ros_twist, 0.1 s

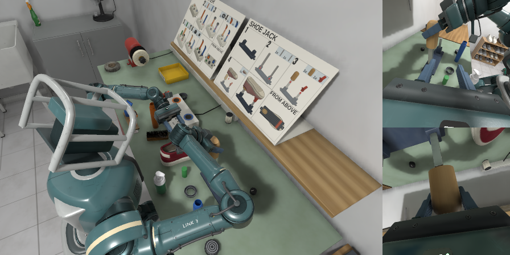R 477 6 1027, 74 0 -67, 1 100 1, 57. L 380 150 1023, 14 -94 -31, -99 -15 1, 52. Base. Camera 118 -472 1749, 32 61 -72, 89 -46 0

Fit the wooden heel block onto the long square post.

right_twist: {linear: {x: 0.014, y: -0.006, z: -0.007}, angular: {x: -0.02, y: 0.06, z: 0.00}}
right_gripper: {position: 0.048}
left_twist: {linear: {x: 0.000, y: 0.000, z: 0.000}, angular: {x: 0.00, y: 0.00, z: 0.00}}
left_gripper: {position: 0.052}
cmd_vel: {linear: {x: 0.000, y: 0.000}, angular: {z: 0.00}}
